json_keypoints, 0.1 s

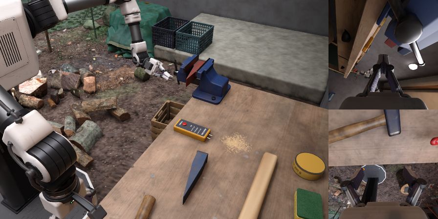R 679 -247 999, 0 0 -100, 0 -100 0, 96. L 509 485 948, 92 -38 1, 21 52 83, 0. Camera 1018 -437 1583, -39 69 -61, 86 50 1
{"right": {"points": [679.4, -247.0, 1119.2, 679.2, -189.1, 999.1, 679.2, -305.1, 999.2]}, "left": {"points": [398.0, 531.1, 946.5, 511.0, 490.5, 955.9, 506.8, 480.0, 939.4]}}

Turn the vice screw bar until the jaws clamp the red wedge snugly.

{"right": {"points": [679.5, -247.2, 1119.3, 679.2, -189.2, 999.2, 679.1, -305.2, 999.3]}, "left": {"points": [386.3, 544.3, 929.8, 500.5, 512.3, 951.1, 498.6, 500.9, 934.6]}}
